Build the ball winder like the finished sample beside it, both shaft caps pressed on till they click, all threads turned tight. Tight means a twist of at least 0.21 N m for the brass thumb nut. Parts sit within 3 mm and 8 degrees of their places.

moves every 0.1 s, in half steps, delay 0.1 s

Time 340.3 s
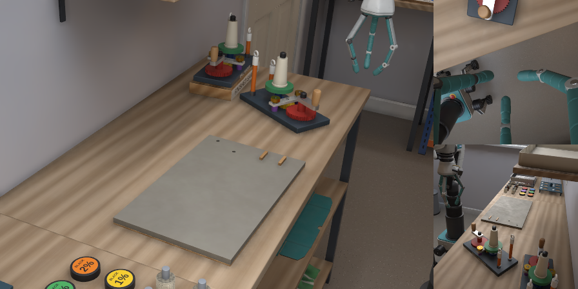C528 R604637616500600500596500528040t500473700i523513699m477513700e683593587

done
